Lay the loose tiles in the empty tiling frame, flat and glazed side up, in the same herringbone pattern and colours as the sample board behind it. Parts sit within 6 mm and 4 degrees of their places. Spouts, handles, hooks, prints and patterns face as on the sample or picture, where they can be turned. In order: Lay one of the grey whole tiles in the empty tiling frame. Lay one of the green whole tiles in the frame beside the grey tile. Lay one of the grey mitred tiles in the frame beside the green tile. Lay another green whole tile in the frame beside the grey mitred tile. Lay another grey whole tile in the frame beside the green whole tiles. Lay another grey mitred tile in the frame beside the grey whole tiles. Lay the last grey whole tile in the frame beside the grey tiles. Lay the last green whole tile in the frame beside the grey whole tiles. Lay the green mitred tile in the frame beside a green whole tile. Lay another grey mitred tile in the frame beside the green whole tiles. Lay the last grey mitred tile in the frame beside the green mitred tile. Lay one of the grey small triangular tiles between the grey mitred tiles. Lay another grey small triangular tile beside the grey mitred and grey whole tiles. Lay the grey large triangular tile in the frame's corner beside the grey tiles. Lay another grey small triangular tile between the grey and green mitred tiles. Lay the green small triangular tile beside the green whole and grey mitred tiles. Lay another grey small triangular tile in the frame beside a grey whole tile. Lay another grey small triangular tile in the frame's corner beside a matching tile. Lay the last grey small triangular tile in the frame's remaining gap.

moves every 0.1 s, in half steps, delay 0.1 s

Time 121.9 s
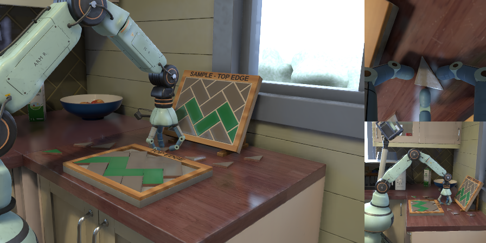C513 R483585529500600500567500574037t500473633i523513632m477513632e435474475

Rt500506500i496498500m504498500
hold
Ri496498500m504498500
Rt500503500i496497500m504498500
Rt500503500i496497500m504498500
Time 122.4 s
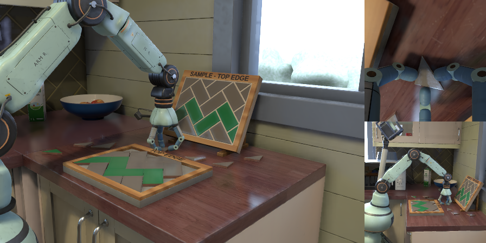C513 R483585529500600500567500574028t500479633i519511632m481511632e435474475

Ri496497500m504498500
Rt500499499i499499499m501500499
Rt500501498i496498497m504498497
Rt500502497i495497496m505497496
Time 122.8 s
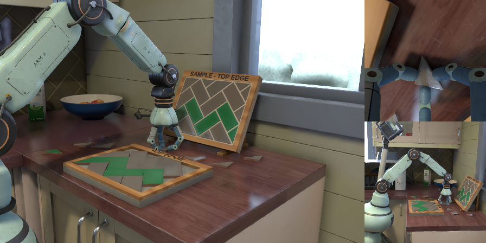C513 R483585529500600500567500574025t500479633i518510633m482510633e435474474

Rm505498497
R500494500i496498498
R499480497t500502499m504499498
R498464487502512501500
